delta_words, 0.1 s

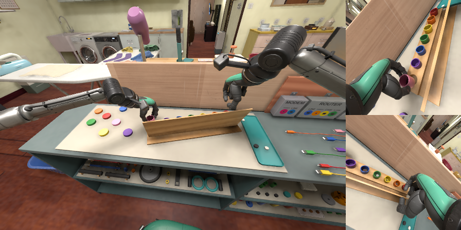R 191 266 335, -1 100 -8, 5 8 100, 11, tips 18 28 107, 17 65 108, 7 44 74, -10 40 66, -22 39 59. L -118 375 386, -1 100 0, -55 0 -83, 31, tips 15 -22 124, 24 -68 125, 6 -69 125, -10 -41 57, -21 -40 52. Base. Head 12 34. Camera 465, -2 68 73, 100 3 0

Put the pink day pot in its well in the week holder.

R right 53 down 2 near 23 ccw 2t500500500i500500500m500500500r500500500l501501499 L right 10 up 3 away 9 ccw 1 close 15t501489498i499505499m500505499r500499499l500500500 B500500500
